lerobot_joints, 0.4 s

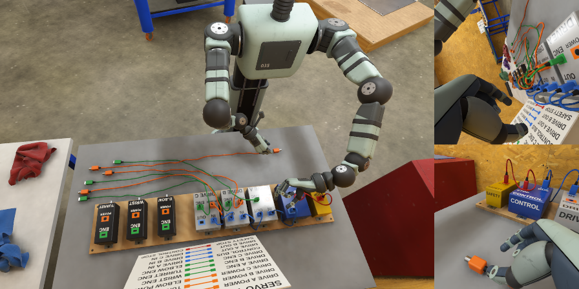R joints 88 9 9 123 -64 47 -48, 334 5 876, -10 69 -72, 99 13 0, 16, tips 13 20 105, 13 59 106, 6 37 62, -8 34 55. L joints 97 8 31 56 -43 -34 -126, 616 -57 1027, 58 -58 -57, 67 74 -8, 20, tips 12 -17 105, 12 -62 105, 5 -36 62, -8 -34 55. Torso joints 815. Base. Camera 793 -331 1778, -48 10 -87, 13 99 4
{"right_j1.pos": 87.5, "right_j2.pos": 8.7, "right_j3.pos": 8.9, "right_j4.pos": 123.4, "right_j5.pos": -63.8, "right_j6.pos": 46.8, "right_j7.pos": -48.4, "right_grip.pos": 19, "right_thumb_x.pos": 12.7, "right_thumb_y.pos": 19.6, "right_thumb_z.pos": 104.5, "right_index_x.pos": 12.6, "right_index_y.pos": 58.7, "right_index_z.pos": 105.6, "right_middle_x.pos": 5.6, "right_middle_y.pos": 37.0, "right_middle_z.pos": 62.1, "right_ring_x.pos": -8.3, "right_ring_y.pos": 33.8, "right_ring_z.pos": 55.5, "left_j1.pos": 97.3, "left_j2.pos": 7.8, "left_j3.pos": 30.9, "left_j4.pos": 55.5, "left_j5.pos": -43.1, "left_j6.pos": -33.8, "left_j7.pos": -125.6, "left_grip.pos": 25, "left_thumb_x.pos": 12.1, "left_thumb_y.pos": -16.8, "left_thumb_z.pos": 104.6, "left_index_x.pos": 12.5, "left_index_y.pos": -61.9, "left_index_z.pos": 105.3, "left_middle_x.pos": 5.5, "left_middle_y.pos": -36.4, "left_middle_z.pos": 62.2, "left_ring_x.pos": -8.3, "left_ring_y.pos": -34.0, "left_ring_z.pos": 55.1, "t1.pos": 814.8, "forward.pos": 0.0, "left.pos": 0.0, "turn_left.pos": 0.0}

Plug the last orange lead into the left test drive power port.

{"right_j1.pos": 80.0, "right_j2.pos": 10.4, "right_j3.pos": 10.0, "right_j4.pos": 118.3, "right_j5.pos": -69.3, "right_j6.pos": 45.5, "right_j7.pos": -50.8, "right_grip.pos": 19, "right_thumb_x.pos": 12.2, "right_thumb_y.pos": 19.8, "right_thumb_z.pos": 105.2, "right_index_x.pos": 12.6, "right_index_y.pos": 58.9, "right_index_z.pos": 105.6, "right_middle_x.pos": 5.5, "right_middle_y.pos": 37.1, "right_middle_z.pos": 62.0, "right_ring_x.pos": -8.2, "right_ring_y.pos": 33.8, "right_ring_z.pos": 55.6, "left_j1.pos": 97.2, "left_j2.pos": 7.8, "left_j3.pos": 31.0, "left_j4.pos": 55.3, "left_j5.pos": -43.1, "left_j6.pos": -33.9, "left_j7.pos": -125.6, "left_grip.pos": 24, "left_thumb_x.pos": 12.0, "left_thumb_y.pos": -16.9, "left_thumb_z.pos": 104.6, "left_index_x.pos": 12.4, "left_index_y.pos": -61.7, "left_index_z.pos": 105.3, "left_middle_x.pos": 5.5, "left_middle_y.pos": -36.4, "left_middle_z.pos": 62.4, "left_ring_x.pos": -8.3, "left_ring_y.pos": -34.0, "left_ring_z.pos": 55.2, "t1.pos": 814.8, "forward.pos": 0.0, "left.pos": -0.1, "turn_left.pos": 0.0}
